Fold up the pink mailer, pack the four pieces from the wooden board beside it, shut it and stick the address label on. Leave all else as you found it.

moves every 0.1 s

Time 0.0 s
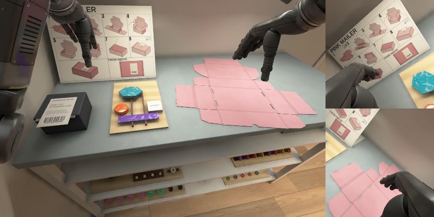C544 R564545346500600500477500597096t515488623i521606624m504606625r487607622l472604602e623541287 L452546356500600500523500403096t515512623i521394624m504394625r487393622l472396602e425555290 E486534

R499499499 L499499499
B500498500
B499492500
B497485500
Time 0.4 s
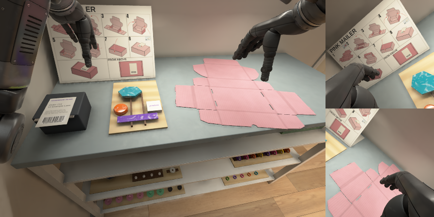C544 R564545346500600500476500597096t515488623i521606624m504606625r487607622l472604602e624541287 L452546356500600500523500403096t515512623i521394624m504394625r487393622l472396602e426555291 E486534

B496477499
R503499498 B494469499
B493462499
B492457499
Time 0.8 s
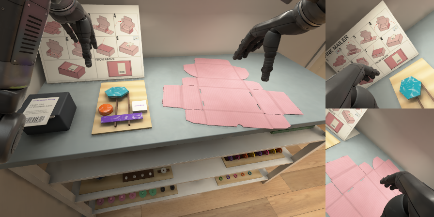C544 R564545346500600500477500597096t515488623i521606624m504606625r487607622l472604602e621541287 L452546356500600500523500403096t515512623i521394624m504394625r487393622l472396602e423555290 E486534

B492452499
B491446499
B490442499
B489439498
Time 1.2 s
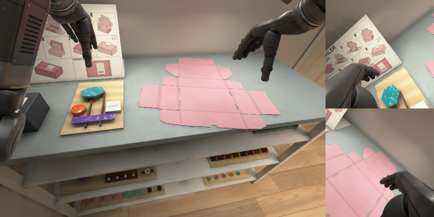C544 R564545346500600500477500597096t515488623i521606624m504606625r487607622l472604602e623541287 L452546356500600500523500403096t515512623i521394624m504394625r487393622l472396602e425555290 E486534

B488436498
B488435498
B489435499
B489436499
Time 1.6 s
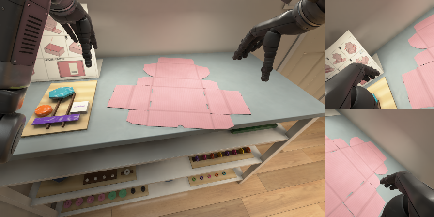C544 R564545346500600500477500597096t515488623i521606624m504606625r487607622l472604602e619541287 L452546356500600500523500403096t515512623i521394624m504394625r487393622l472396602e421555290 E486534

B489437498
L499499498 B489440498
B490444498
B491448499
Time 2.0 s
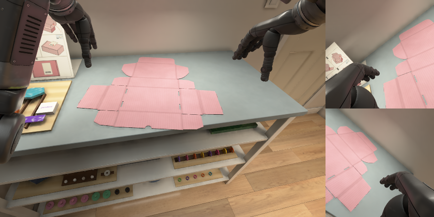C544 R563545346500600500477500597096t515488623i521606624m504606625r487607622l472604602e619541287 L452546356500600500523500403096t515512623i521394624m504394625r487393622l472396602e421555290 E486534

B492453499
B493460499
B494465499
B495472500
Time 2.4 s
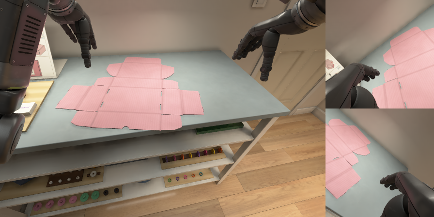C544 R563545346500600500477500597096t515488623i521606624m504606625r487607622l472604602e621541287 L452546356500600500523500403096t515512623i521394624m504394625r487393622l472396602e423555290 E486534

B496479500
B497488499
hold
hold
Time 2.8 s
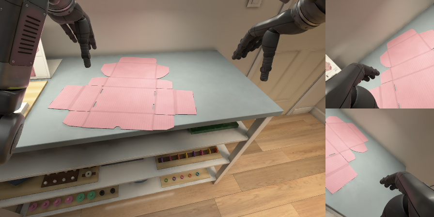C544 R563545346500600500477500597096t515488623i521606624m504606625r487607622l472604602e622541287 L451546356500600500523500403096t515512623i521394624m504394625r487393622l472396602e424555290 E486534

hold
hold
hold
hold
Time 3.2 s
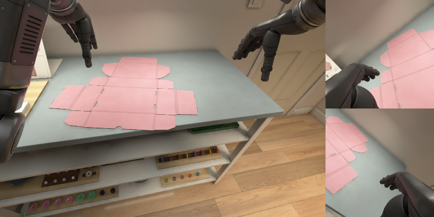C544 R564545346500600500477500597096t515488623i521606624m504606625r487607622l472604602e623541287 L452546356500600500523500403096t515512623i521394624m504394625r487393622l472396602e425555290 E486534

hold
hold
hold
R499499499 L500500499
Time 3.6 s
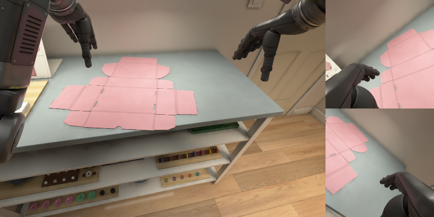C544 R563545346500600500477500597096t515488623i521606624m504606625r487607622l472604602e623541287 L452546356500600500523500403096t515512623i521394624m504394625r487393622l472396602e425555290 E486534

R500500499e501498498 L500500499e501499498
Re502495495 Le500498496
Re503492493 Le500496495
Re503491493 L499501498e500496494
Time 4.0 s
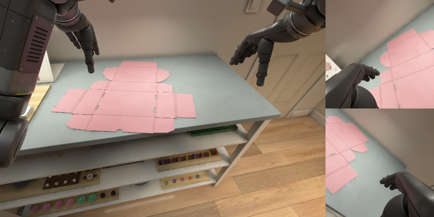C543 R563549348500600500476500597096t515488623i521606624m504606625r487607622l472604602e623543288 L452550358500600500523500403096t515512623i521394624m504394625r487393622l472396602e424558291 E486534

Re503488492 Le500495493
R499500499e504486491 Le499494492
Re504486491 Le499493491
Re504485490 Le500492490
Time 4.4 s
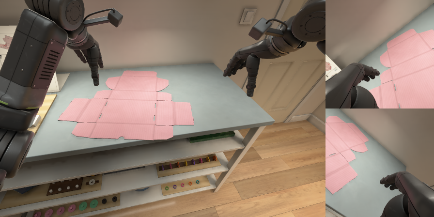C541 R562558353500600500476501597096t515488623i521606624m504606625r487607622l472604602e623547289 L450559363500600500524500403096t515512623i521394624m504394625r487393622l472396602e423564293 E486534

Re504483490 Le500491489
Re504482490 Le500491489
Re504481491 Le500490490
Re503482492 Le500491490
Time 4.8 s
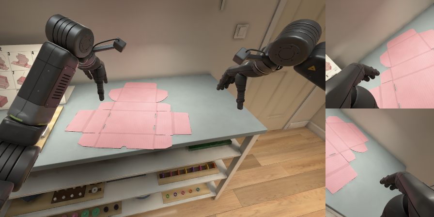C538 R560569359500600499476500597096t515488623i521606624m504606625r487607622l472604602e624550291 L449570368500600500524500403096t515512623i521394624m504394625r487393622l472396602e421571294 E486534

R499499499e503483492 Le500490491
Re503483493 Le500490491
Re503483493 Le500490491
Re502483494 Le501490491
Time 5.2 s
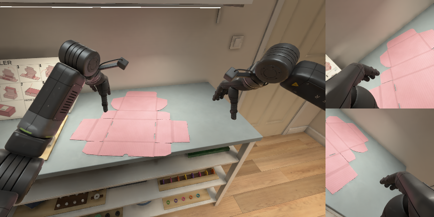C536 R559578363500600500476500597096t515488623i521606624m504606625r487607622l472604602e624553292 L448580372500600500524500403096t515512623i521394624m504394625r487393622l472396602e420577294 E486534

R499498498e502482494 L499498499e501489491
Re502484495 Le500491493
R499498499e501488496 Le500493495
Re501491498 L499499498e500495496
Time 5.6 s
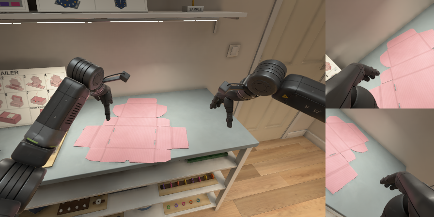C535 R558586365500600500476500597096t515488623i521606624m504606625r487607622l472604602e624554293 L447587375500600500524500403096t515512623i521394624m504394625r487393622l472396602e419581293 E486534

Re501493498 Le501495497
hold
hold
hold
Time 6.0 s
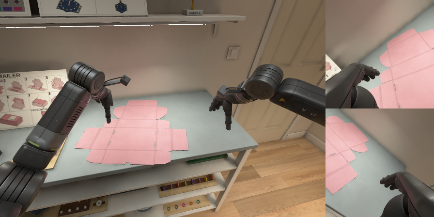C535 R558588366500600500476500597096t515488623i521606624m504606625r487607622l472604602e624554293 L447589375500600500524500403096t515512623i521394624m504394625r487393622l472396602e419582293 E486534

hold
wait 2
E504503
L499498499 E522515
E546533
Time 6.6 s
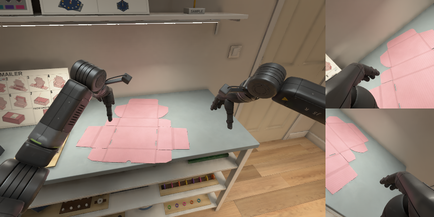C536 R561587365500600500478500598096t515488623i521606624m504606625r487607622l472604602e625554290 L450588376500600500522500402096t515512623i521394624m504394625r487393622l472396602e421581295 E488535

E562544
E557541
hold
hold
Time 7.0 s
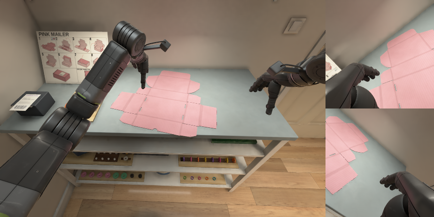C545 R590584349500600500501500600096t515488623i521606624m504606625r487607622l472604602e635551262 L485586387500600500499500400096t515512623i521394624m504394625r487393622l472396602e437578314 E501544

hold
hold
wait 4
R498498499500501501500
R496498498500501503500
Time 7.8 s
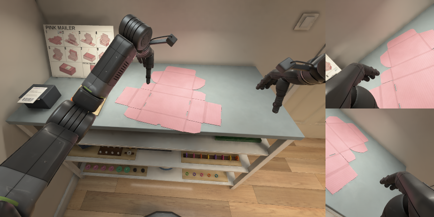C546 R592584348499600500504500600096t515488623i521606624m504606625r487607622l472604602e636551260 L488585387500600500497500400096t515512623i521394624m504394625r487393622l472396602e439578315 E502545

R494498498500502505500
R492499497499504507500
R489499497499505509500
R487498497499506511500
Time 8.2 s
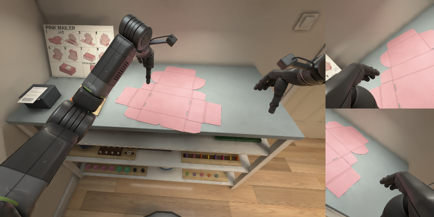C546 R589584347490599499508502600096t515488623i521606624m504606625r487607622l472604602e636551259 L488585387500600500497500400096t515512623i521394624m504394625r487393622l472396602e439578315 E502545

R485497496498507513500e502497496
R484497495497509516500e500496498
R482496495497510518500e501499496
R480496495496511520500e501500497
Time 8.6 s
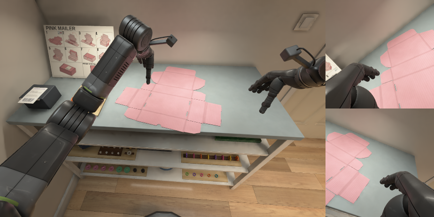C546 R582584346468595498519509598096t515488623i521606624m504606625r487607622l472604602e636551258 L488586387500600500497500400096t515512623i521394624m504394625r487393622l472396602e439578315 E502545

R479494495495513521500e501499497
R478492495493514523500e501499497
R477490494492515525500e501500496
R477489494490516527500e501501496
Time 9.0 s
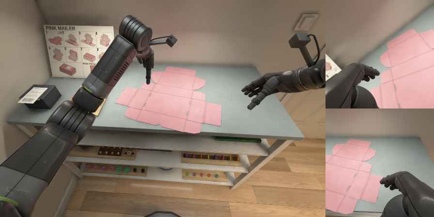C546 R572581344439579499532526591096t515488623i521606624m504606625r487607622l472604602e637550257 L488586387500600500497500400096t515512623i521394624m504394625r487393622l472396602e439578315 E502545

R477487494488518529500e501501496
R478486495486519530500e502499495
R480484495484520531500e501497496
R481483496482520532500
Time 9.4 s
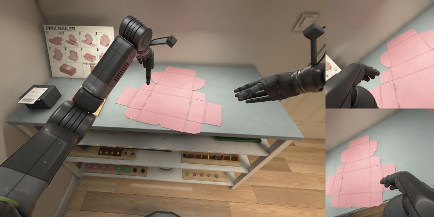C546 R563576343415552505537553576096t515488623i521606624m504606625r487607622l472604602e637550255 L488586387500600500497500400096t515512623i521394624m504394625r487393622l472396602e439579315 E502545

R482481496480521533500
R484481497478521534500
R487481498475522535500
R490481499472522536500
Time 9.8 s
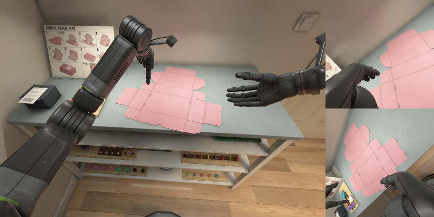C546 R556567343404512524522587545096t515488623i521606624m504606625r487607622l472604602e638551253 L488586387500600500497500400096t515512623i521394624m504394625r487393622l472396602e439578315 E502545

R492481499471521536500e502498494
R495482499468521536500e502498493
R497484500466520537500e502499493
R498486500464520538500e502500494
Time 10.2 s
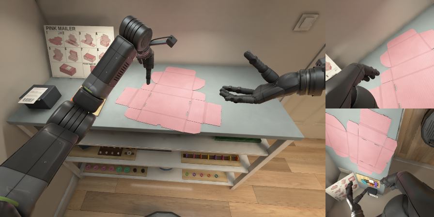C546 R555558344421480559473596496096t515488623i521606624m504606625r487607622l472604602e638550250 L488586387500600500497500400096t515512623i521394624m504394625r487393622l472396602e439579315 E502545

R499488500463519538500e501500494
R501489500461518539500e502500494
R502492500460516539500e501501493
R502493499460515540500e502501493
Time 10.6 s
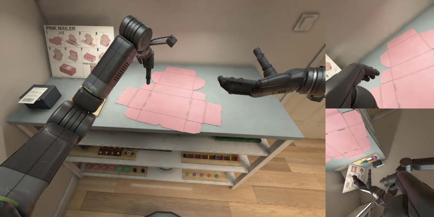C546 R556554346452486586423554466096t515488623i521606624m504606625r487607622l472604602e639550248 L488586387500600500497500400096t515512623i521394624m504394625r487393622l472396602e439578315 E502545

R502494498459514540500e502501493
R502495497458513540500e501501493
R502496497458512540500e502501493
R502496497458511541500e501501493
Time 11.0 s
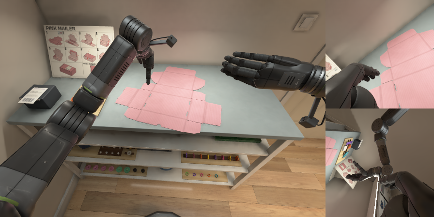C546 R559554346469520593406482472096t515488623i521606624m504606625r487607622l472604602e639551245 L488586387500600500497500400096t515512623i521394624m504394625r487393622l472396602e439578315 E502545

R502495498459510542500e502501494
R503495500460510542500e501501495
R505495504460511543500e500501497
R508496509459513545500e501500500
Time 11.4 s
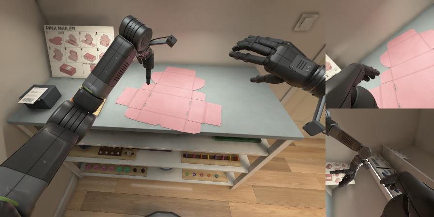C546 R560553345462547579428431507096t515488623i521606624m504606625r487607622l472604602e639551243 L488586387500600500497500400096t515512623i521394624m504394625r487393622l472396602e439578315 E502545

R512499519459516546500
R517504534461521543500
R521512546468524532500
R521520552475525518500e492500536
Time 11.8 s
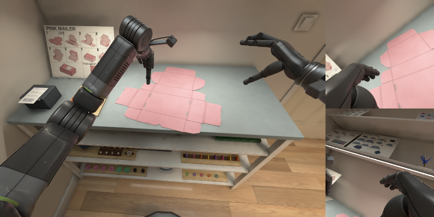C546 R566556358445559560493426567096t515488623i521606624m504606625r487607622l472604602e639550250 L488586387500600500497500400096t515512623i521394624m504394625r487393622l472396602e439578316 E502545

R520527552481524505500e489504542
R516532548484520495500e487505543
R511534541485517490500e485506542
R506536535484514487500e482508542
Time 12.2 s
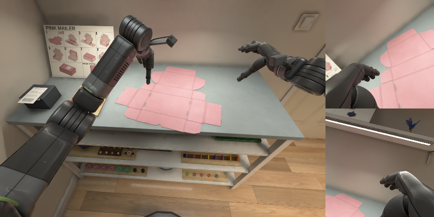C546 R574570378463574556516445582096t515488623i521606624m504606625r487607622l472604602e634551266 L488586387500600500497500400096t515512623i521394624m504394625r487393622l472396602e439578315 E502545

R502536527483511487500e480511540
R499537520483509487500e479511537
R496538514483507488500e479512533
R493535508483505490500e479513529
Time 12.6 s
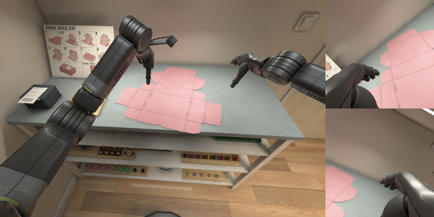C546 R576586386483590539520464591096t515488623i521606624m504606625r487607622l472604602e626556281 L488586387500600500497500400096t515512623i521394624m504394625r487393622l472396602e439578315 E502545

R491533503482503492500e479513526
R490530499483501493500e480512523
R489528496484500494500e482512519
R489524494486500495500e483510517
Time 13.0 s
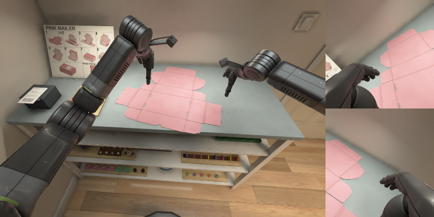C546 R573599386492598518520483597096t515488623i521606624m504606625r487607622l472604602e618561290 L488586387500600500497500400096t515512623i521394624m504394625r487393622l472396602e439579315 E502545

R489520493488500496500e485508514
R490517493489499497500e487507511
R491513493491499497500e488507510
R492509494493499498500e491506507
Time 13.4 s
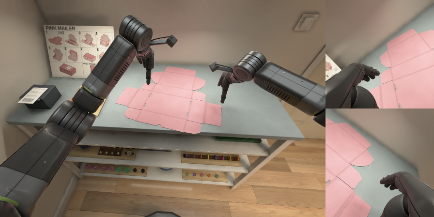C546 R569609383498600500518501598096t515488623i521606624m504606625r487607622l472604602e613564294 L488586387500600500497500400096t515512623i521394624m504394625r487393622l472396602e439578315 E502545

R494506495495499499500
R497503497
R499500499499500499500
R499499499
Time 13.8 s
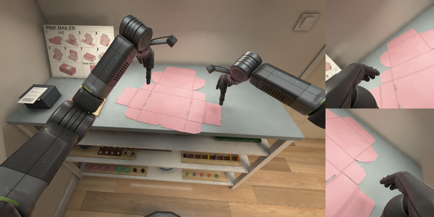C546 R568611382499600495518505598096t515488623i521606624m504606625r487607622l472604602e611565295 L488586387500600500497500400096t515512623i521394624m504394625r487393622l472396602e439578315 E502545

hold
hold
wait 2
R498497498
hold
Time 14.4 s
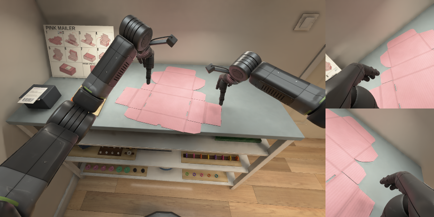C546 R568610381499600495518505598096t515488623i521606624m504606625r487607622l472604602e611565296 L488586387500600500497500400096t515512623i521394624m504394625r487393622l472396602e439578315 E502545

hold
hold
R500514499 L486512511500502500500e486496500
R500530499 L473526523499503500500e479498498
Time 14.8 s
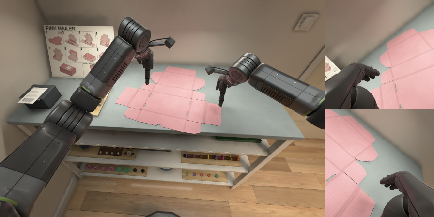C546 R568614382499600495518505598096t515488623i521606624m504606625r487607622l472604602e611565296 L485589390499600500495500400096t515512623i521394624m504394625r487393622l472396602e437578315 E502545

R499537499 L463534530498504500500
R498532500 L464534529499504499500
R499528499 L464533529499504500500
R499523498 L465533528499504500500
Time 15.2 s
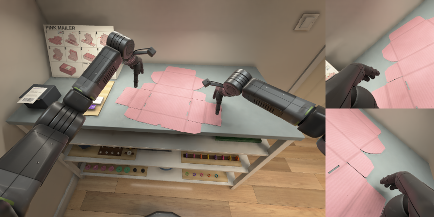C546 R568627381499600494518506598096t515488623i521606624m504606625r487607622l472604602e610572295 L471603402499600497489497401096t515512623i521394624m504394625r487393622l472396602e432579314 E502545

R500513498 L466533528499504500500
L466534528500504500500
L471534525500504500500
L476534520500503500500
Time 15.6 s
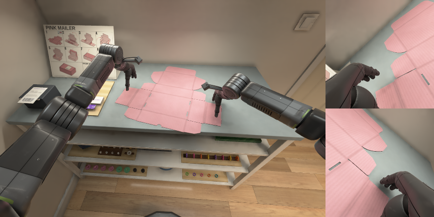C546 R568630381499600495518505598096t515488623i521606624m504606625r487607622l472604602e610573294 L459617413499600495483495402096t515512623i521394624m504394625r487393622l472396602e435575315 E502545

L485534512
R500499499 L492536505
L497527500
hold
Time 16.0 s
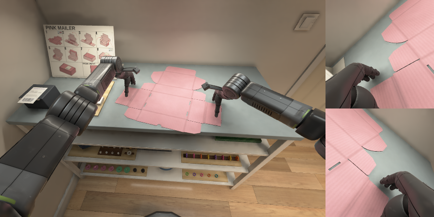C546 R568630381499600495518505598096t515488623i521606624m504606625r487607622l472604602e609573294 L455630416499600495483495402096t515512623i521394624m504394625r487393622l472396602e442572317 E502545

hold
hold
hold
L500499498
hold
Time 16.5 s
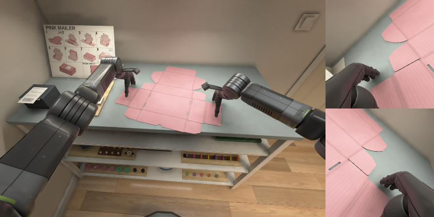C546 R568630381499600495518505598096t515488623i521606624m504606625r487607622l472604602e610573294 L455630416499600495483495402096t515512623i521394624m504394625r487393622l472396602e443572317 E502545

R499502499 L500502498
R500507499 L499507497
R500508499 L500508497
R500505499
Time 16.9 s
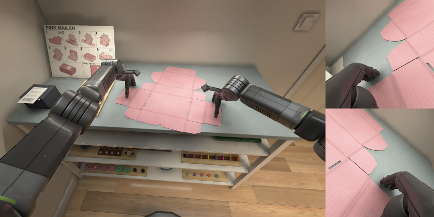C546 R568632382499600495518505598096t515488623i521606624m504606625r487607622l472604602e609574295 L456632416499600496483496402096t515512623i521394624m504394625r487393622l472396602e444571318 E502545

R499503497500499501500 L500502496
R498502495
R498502494 L499502497
hold
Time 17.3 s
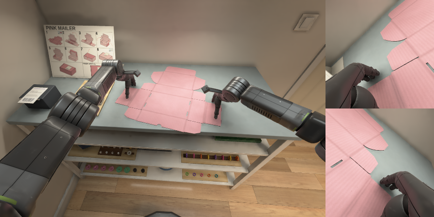C546 R568632381499600496517504598096t515488623i521606624m503609625r487607622l472604602e610575294 L456632416499600496483496402096t515512623i521394624m504394625r487393622l472396602e443573317 E502545

Rm501497501
Rm501496501
Rm501495502
Rm501494502 L498501496m501500501
R498501496 L497501491
R497501494498499500500m501493501 L496501487
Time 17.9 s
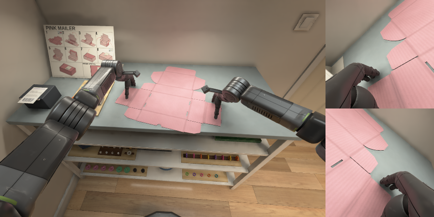C546 R567632380499600496517504598096t515488623i521606624m504609625r487607622l472604602e610575293 L455632415499600496483496402096t515512623i521394624m504392625r487393622l472396602e440576316 E502545

R496501490 L495501480498499500500
R495501486498498500500m501493501 L493501473m500504501
R496502484499498500500 L492501468498498500500
R496502484499498500500m500495501 L491501466m500505501
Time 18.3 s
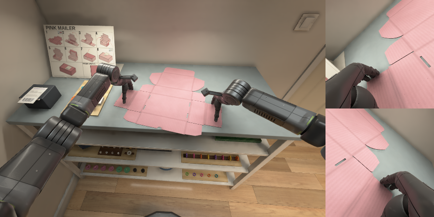C546 R566632376499600496515504599096t515488623i521606624m505606625r487607622l472604602e612575291 L454632406499600496484496401096t515512623i521394624m505391625r487393622l472396602e428588309 E502545

R495501485498498500500 L491501467498498500500
R495501485498498500500 L491501468498498500500
R495501485498498500500 L492501468498498500500m499505500
R496502484498498500500m500497501 L492500468498498500500
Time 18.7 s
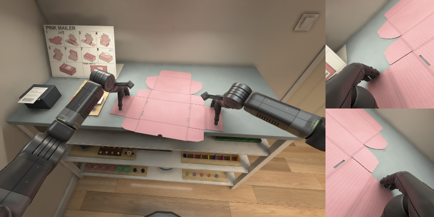C546 R564632370500600495512505599096t515488623i521606624m504605625r487607622l472604602e615575289 L450632392499600496487496401096t515512623i521394624m504394625r487393622l472396602e417596300 E502545

R495501484498498500500 L492500468498498500500e477509481
R496501484498498500500m500497501 L492500468498498500500
R496502485 L492500468498498500500
R496502485499498500500 L492500468499498499500m500502501
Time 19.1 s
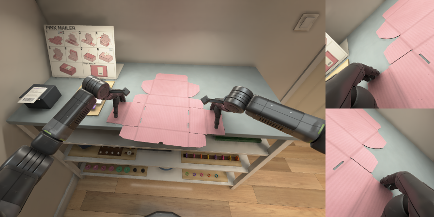C546 R563632366500600495510505599096t515488623i521606624m504606625r487607622l472604602e617575287 L448632381499600495490495401096t515512623i521394624m504395625r487393622l472396602e408600292 E502545

R495502484499498500500m500497501 L492500469499498500500m500501501
R495501484498498500500 L492500469499498500500
R496501486 L493500473
R497501489498499500500 L495500479498499500500
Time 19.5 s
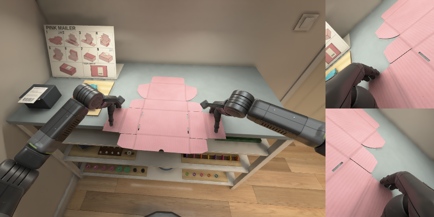C546 R561632360500600495507505600096t515488623i521606624m504607626r487607622l472604602e618575285 L444632369500600495492495400096t515512623i521394624m504394625r487393622l472396602e401602284 E502545

R498502493 L497500487498499500500
R499502496499499500500 L499500493
R500502497
Rm501496500
hold
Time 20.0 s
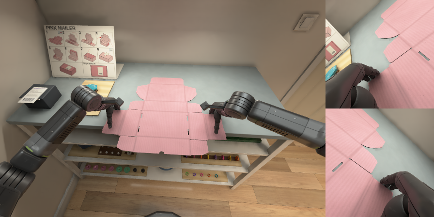C546 R561632359500600495507505600096t515488623i521606624m504607626r487607622l472604602e619575285 L444632366500600494493494400096t515512623i521394624m504393625r487393622l472396602e399602282 E502545

R500498499498500501500 L500496500
R500484505497502505500e500490504 L503479500500502499500
R501472511496504509500 L509464500502505498500
R502472515495507512500m500502500 L518469494504510497500m500499500
